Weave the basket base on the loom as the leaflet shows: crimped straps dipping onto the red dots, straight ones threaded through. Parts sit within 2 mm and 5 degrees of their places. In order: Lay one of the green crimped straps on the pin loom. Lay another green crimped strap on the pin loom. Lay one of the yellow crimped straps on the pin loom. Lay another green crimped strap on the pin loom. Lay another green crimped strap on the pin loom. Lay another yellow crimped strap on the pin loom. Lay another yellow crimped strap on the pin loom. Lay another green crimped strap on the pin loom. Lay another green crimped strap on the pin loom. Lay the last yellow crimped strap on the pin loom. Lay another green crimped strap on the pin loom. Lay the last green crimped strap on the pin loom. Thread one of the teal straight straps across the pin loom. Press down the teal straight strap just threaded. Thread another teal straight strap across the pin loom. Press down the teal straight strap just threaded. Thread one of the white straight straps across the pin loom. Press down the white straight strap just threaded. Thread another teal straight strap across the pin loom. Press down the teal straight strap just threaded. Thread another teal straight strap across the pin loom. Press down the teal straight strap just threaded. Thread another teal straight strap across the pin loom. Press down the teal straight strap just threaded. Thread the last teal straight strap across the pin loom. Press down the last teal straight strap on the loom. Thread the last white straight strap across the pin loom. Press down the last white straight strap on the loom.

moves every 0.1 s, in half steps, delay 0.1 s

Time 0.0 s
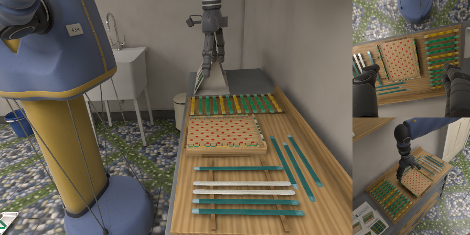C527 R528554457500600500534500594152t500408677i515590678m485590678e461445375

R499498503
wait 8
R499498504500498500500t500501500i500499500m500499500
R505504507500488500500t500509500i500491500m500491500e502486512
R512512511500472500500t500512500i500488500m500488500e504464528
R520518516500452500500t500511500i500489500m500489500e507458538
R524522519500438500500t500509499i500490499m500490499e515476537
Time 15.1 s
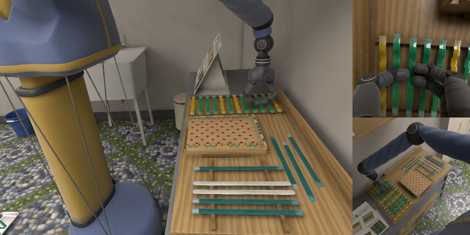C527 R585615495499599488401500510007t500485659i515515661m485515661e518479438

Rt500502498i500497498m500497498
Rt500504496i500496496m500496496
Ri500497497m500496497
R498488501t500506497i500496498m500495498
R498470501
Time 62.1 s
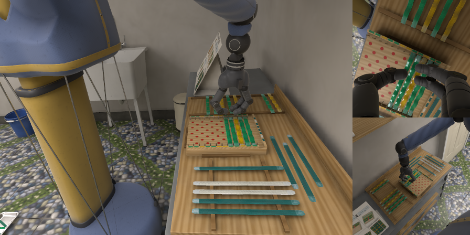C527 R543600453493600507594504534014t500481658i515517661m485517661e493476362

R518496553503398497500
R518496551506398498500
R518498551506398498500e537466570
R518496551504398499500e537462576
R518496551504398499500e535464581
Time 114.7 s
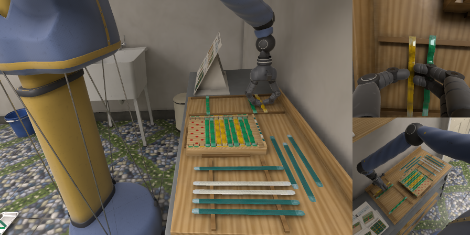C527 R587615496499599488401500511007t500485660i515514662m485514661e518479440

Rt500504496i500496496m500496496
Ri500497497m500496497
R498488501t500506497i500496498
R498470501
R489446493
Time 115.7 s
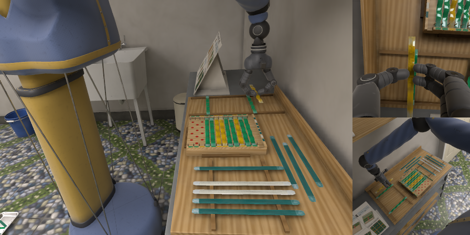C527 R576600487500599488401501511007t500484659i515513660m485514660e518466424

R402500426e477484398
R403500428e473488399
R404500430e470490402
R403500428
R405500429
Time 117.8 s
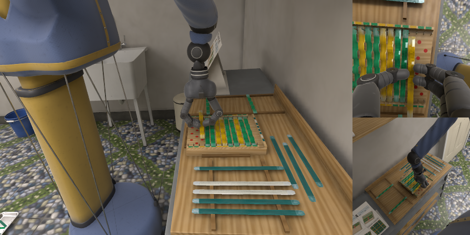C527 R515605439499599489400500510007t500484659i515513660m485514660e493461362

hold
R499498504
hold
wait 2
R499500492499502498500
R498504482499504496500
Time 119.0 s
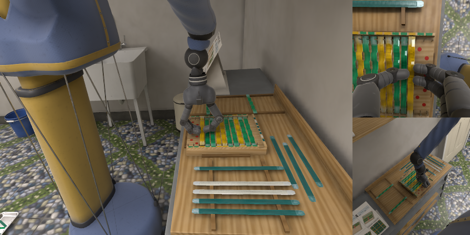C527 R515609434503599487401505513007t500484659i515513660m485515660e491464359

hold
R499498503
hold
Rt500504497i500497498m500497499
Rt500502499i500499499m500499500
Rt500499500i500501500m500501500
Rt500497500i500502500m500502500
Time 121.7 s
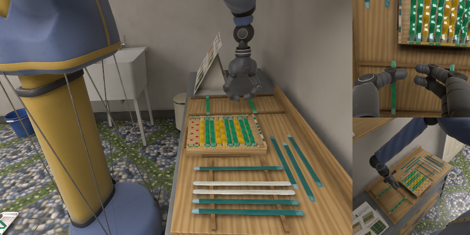C527 R563601482499599489401500511014t500481659i515518660m485517660e515463408

R564510569
R544512548
R524510528
R510506511
R504502505
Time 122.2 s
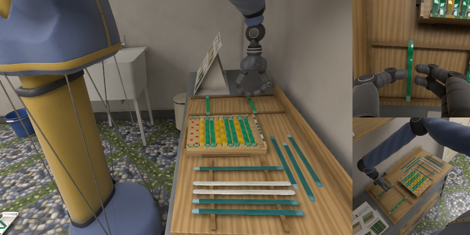C527 R576604496498599489401499511014t500481659i515518660m485517660e518469428

hold
hold
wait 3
R497498499
hold
hold
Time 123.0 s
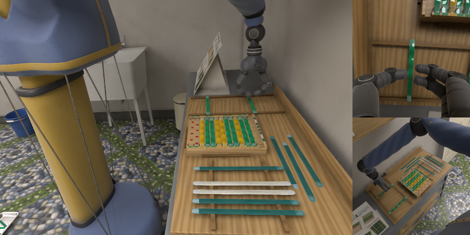C527 R576604496499599489401500511014t500481659i515518660m485517660e518470429

hold
R498510501
R497526499
R497540499500498500500
R499544498
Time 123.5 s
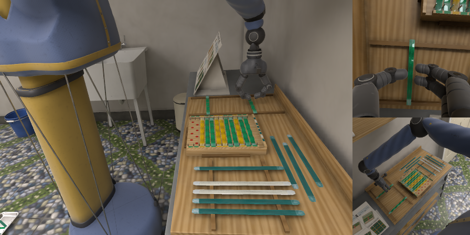C527 R576608495499599489401500510014t500481659i515518660m485517660e518471429

R499538498
R499524498498500501500
R498510501
hold
hold
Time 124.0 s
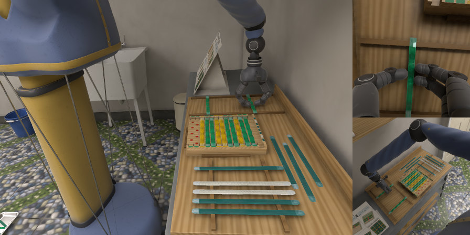C527 R576615495498599488400499510014t500481659i515518660m485517660e518477432

hold
Rt500506500i500494500m500495500
hold
Rt500506500m500495500
Rt500499499i500499499m500499499
Rt500501498i500498498m500498498
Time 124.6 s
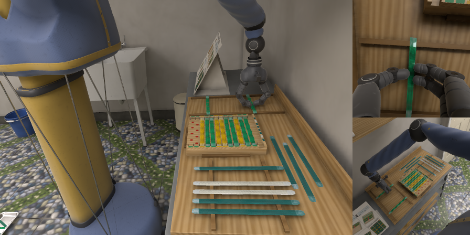C527 R576615495498599488400499510007t500485660i515514661m485514661e518477432

Rt500503497i500496497m500496497
Rt500505497
hold
R498486501
R498468501m500496498
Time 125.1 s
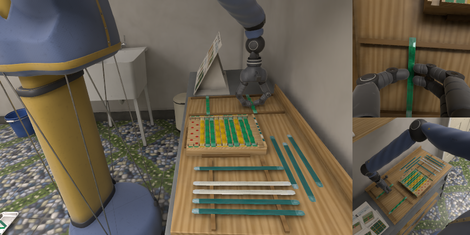C527 R576615495498599488400499510007t500484658i515514660m485514660e518477432

R490446495500512500500
R473426484500530500500
R456428471500554500500e492476435
R441454459501578502500e487500420
R431482454501592502500e482524411
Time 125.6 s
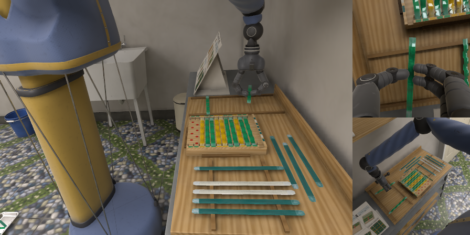C527 R570600491496599489407501538007t500484658i515514660m485514660e517470422

R431496454501598504500e479540410
R437498458499600504500
R440500462499598504500
R441500463499596503500
R443498465501594502500
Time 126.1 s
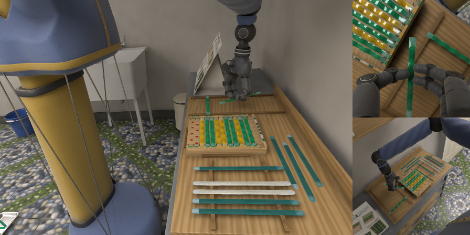C527 R554599479489599497471499596007t500484658i515514660m485514660e511478397

R441500465501594502500e457544413
R443500463501596502500e457538418
R443498465499596503500
R441500465501596502500
R441500463501594502500
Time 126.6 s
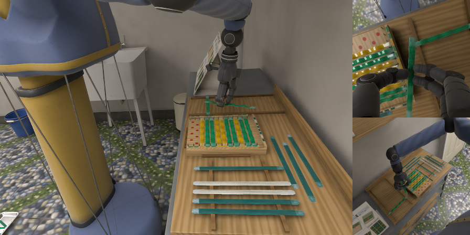C527 R539599469491599507554499584007t500484658i515514660m485514660e499489374

R438502460501594502500e439536422
R435502459498594501500e438530426
R430508457498594501500e436522427
R425512456501584502500e447482432
R431516459501566502500e461454442
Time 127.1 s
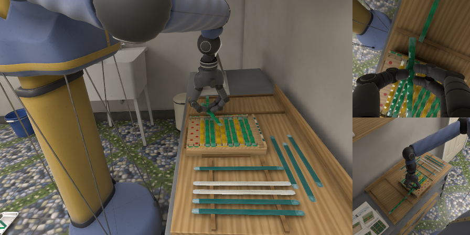C527 R522601458500599511599499514007t500484658i515514660m485514660e484497354

R449514469501536502500e472468461
R470512481e477496476
R485506493500502500500e485506488
Re494500494
hold
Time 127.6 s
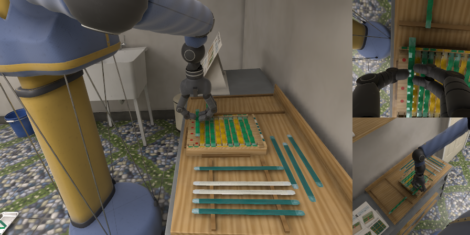C527 R512604452503599511600499490007t500484658i515514660m485514660e477492345

hold
R499498503
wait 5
R499498504
hold
hold
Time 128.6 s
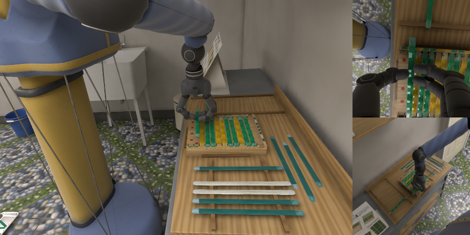C527 R512604452502599511600499490007t500484658i515514660m485514660e477492345

hold
R497498492499500503500
R497500484
R496500476499502503500
R495502474
R497510478499502503500
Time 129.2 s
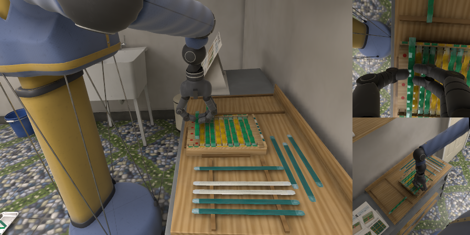C527 R512605448501599511599500490007t500484658i515514660m485514660e475491343

R497516486
R499516496499502503500
R498510501
R499506503
hold
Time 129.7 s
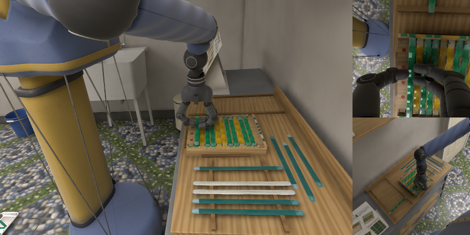C527 R511608445499599510599502488007t500484658i515514660m485514660e473493342

R499498503
hold
Rt500504498i500498499m500497498
Rt500501500i500499500m500499500
Rt500499500i500501500m500501500
Rt500498500i500502500m500502500
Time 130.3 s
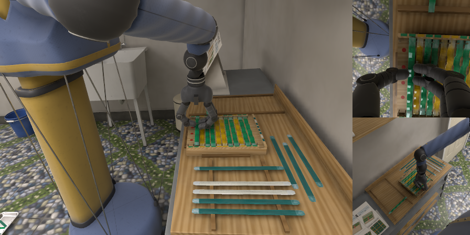C527 R511609445499599510599502488007t500484659i515513660m485514660e473494342

Rt500497500i500503500m500503500
Ri500503500
hold
hold
R499494503
R500480506
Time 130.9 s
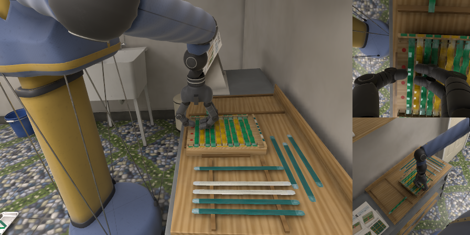C527 R511609445499599510599502488013t500481659i515517660m485517660e473494342

R503466514500494500500
R508460535500468500500e529472522
R515462554500438500500e552466546
R518476564500416500500e560470557
R517488562502404499500e558476563
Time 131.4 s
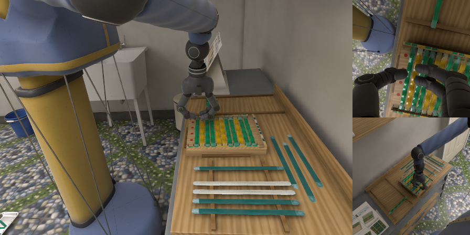C527 R513601451497599510599502511013t500481659i515517660m485517660e480488347

R516494558502398499500e557476567
R512498553500398500500e556478569
R514498552500398500500e555476574
R513498550502398499500e552472575
R511498551502398499500e547472575
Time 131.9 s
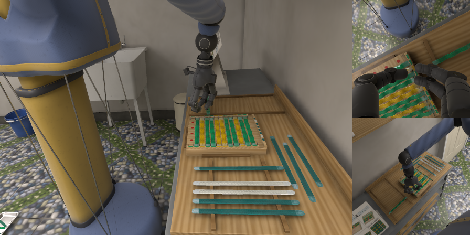C527 R517600465490599504552502585013t500481659i515517660m485517660e495481366

R511498549502400499500e543474576
R511498551500398500500e543472582
R513498550500398500500e542468585
R511500551500400500500e537470582
R514498552502398499500e532466580
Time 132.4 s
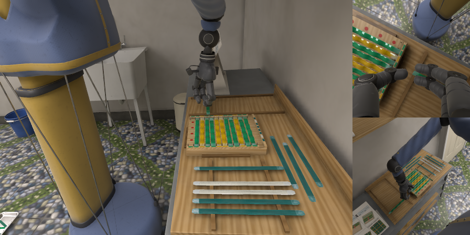C527 R521601478489599495462500592013t500481659i515517660m485517660e507473387

R513500557502398499500
R513506561500400500500
R513510563500414500500
R515508562500430500500
R511508551500458500500
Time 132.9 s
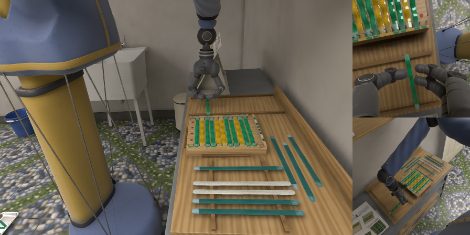C527 R525602493496599489404499528013t500481659i515517660m485517660e515466410

R506508536e507504538
R502504518e503502516
R501500508
R501498502
hold
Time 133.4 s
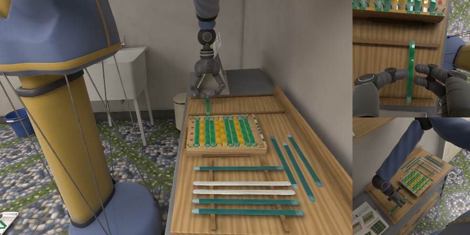C527 R527604501498599488400499510013t500481659i515517660m485517660e517466419

hold
hold
R499512503
R499526503
R496540501
R498546501
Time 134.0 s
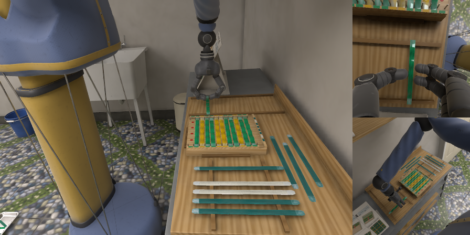C527 R527607501498599488401499510013t500481659i515517660m485517660e517468419

R499538503501500497500
R499524503
R498510501
hold
R499498503
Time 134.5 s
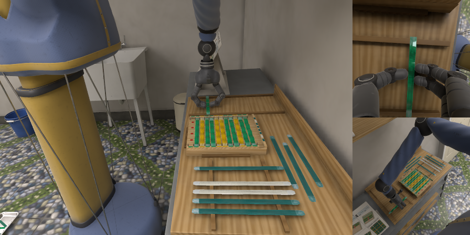C527 R527615501499599489401500510013t500481659i515517660m485517660e517474420

hold
Rt500505500i500496500m500495500
Rt500506500i500495500
Rt500506500i500495500m500495500
Rt500499500i500498500m500499500
Rt500501498i500498498m500498498
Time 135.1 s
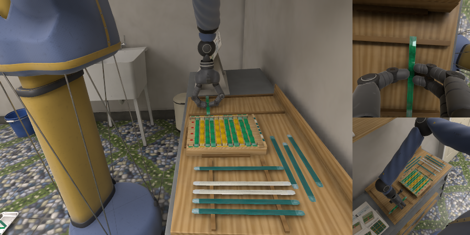C527 R527615501499599489401500510007t500485659i515514661m485514661e517474420

Rt500503497i500497497m500497497
R498496501t500505497i500497498m500496498
R498480501m500496498
R497460499
R493438486
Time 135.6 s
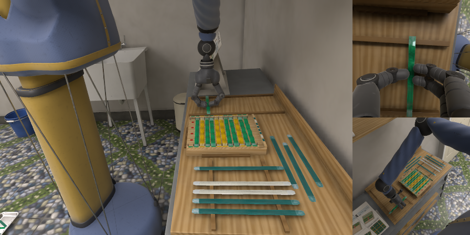C527 R527614501499599489401500510007t500484659i515514660m485514660e517473420

R487426469
R476438436e485448431
R466466408e477464409
R461486395e471476398
R460496391e466488395
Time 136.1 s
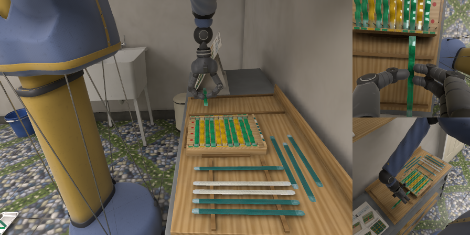C527 R523600488500599489401501510007t500484659i515514660m485514660e514461405

R461498393e461488395
R459502394e457494401
R461502395e454496404
R462508397e449500401
R465512406e450502410
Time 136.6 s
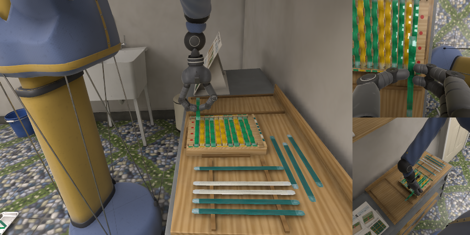C527 R513600459499599489401501510007t500484659i515514660m485514660e503458379

R468518420e454508423
R478514444e470504451
R487512469
R494506489
R497504499
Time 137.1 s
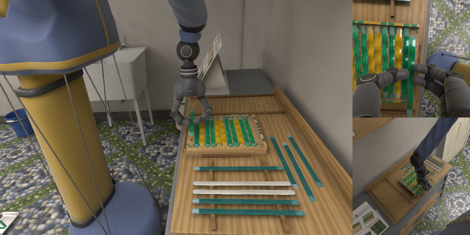C527 R506604440499599489401500510007t500484659i515514660m485514660e494459362

hold
hold
hold
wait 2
R497500491
R495504480501502496500
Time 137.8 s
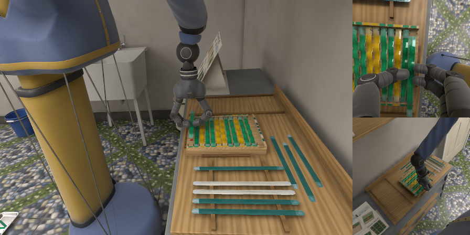C527 R506605440499599489401500510007t500484659i515514660m485514660e493459362

R494512477500502494500
R495518479500502494500
R498518488501502496500
R499512498501502496500
R499506503
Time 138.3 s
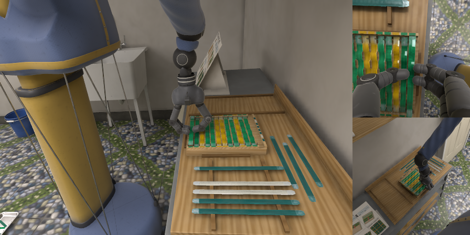C527 R505608434503599489401504512007t500484659i515514660m485514660e490462357

hold
hold
hold
Rt500503499i500498500m500498499
Rt500499500i500499500m500499500
Rt500498500i500502500m500502500
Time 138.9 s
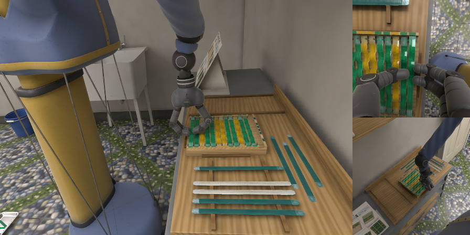C527 R505609434504599489401505512007t500484659i515514660m485514660e489463356

Rt500497500i500503500m500503500
Ri500504500m500504500
hold
hold
hold
R498488501
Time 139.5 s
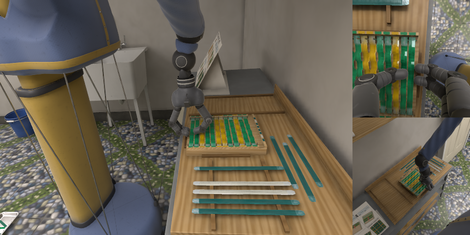C527 R505609434504599489401505512013t500481659i515517660m485517660e489463356

R501472497
R511458482500514500500
R523454456503540501500e461464456
R533462436504568501500
R538478426506588500500
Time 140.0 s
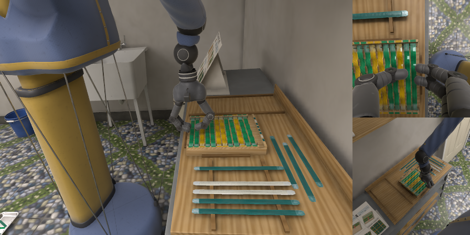C527 R507602430502599490403505525014t500481659i515517660m485518661e485458352

R535492424506596500500e437516435
R535498429506598500500e438518439
R535498431505598496500e437520441
R536500428504598494500e436524444
R537504424504590494500e441526453
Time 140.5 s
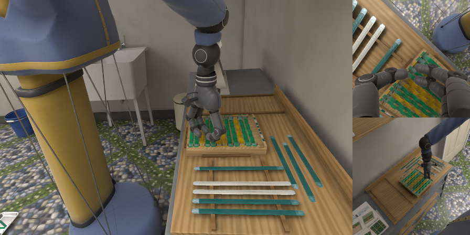C527 R517600410497600497455502589014t500481659i515517660m485518661e470459336

R535504424502572495500e451518462
R529504437501548496500
R520504459
R512504479499506498500
R506500492
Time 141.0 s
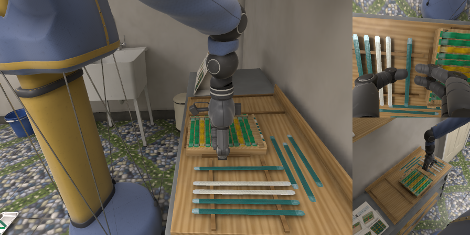C527 R525602392499600500510500600014t500481659i515517660m485518660e459463327

hold
hold
hold
hold
hold
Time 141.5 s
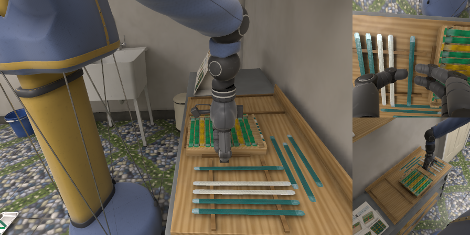C527 R526602391500600500510500599014t500481659i515517660m485518660e458464326

hold
R503506503
R507518502
R513530502
R515538501499498498500
R513542500
R507538502
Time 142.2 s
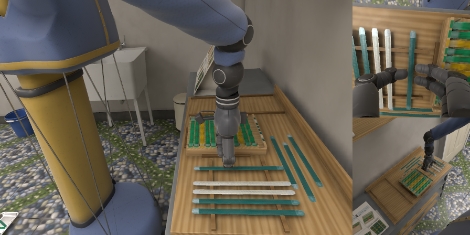C527 R529608391500600500510500600014t500481659i515517660m485518661e460468328

R505526502e511516509
R501516502
hold
hold
R497498503
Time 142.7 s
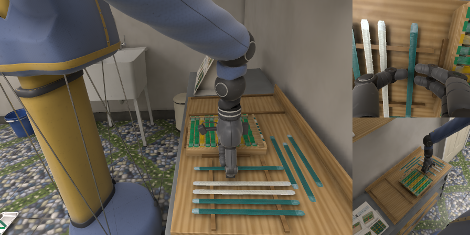C527 R530615391501600500509500600014t500481659i515517660m485518661e462471330

hold
Rt500506500i500496500m500495500
Ri500495500
Rt500506500i500495500m500494500
Rt500500499i500499500m500499500
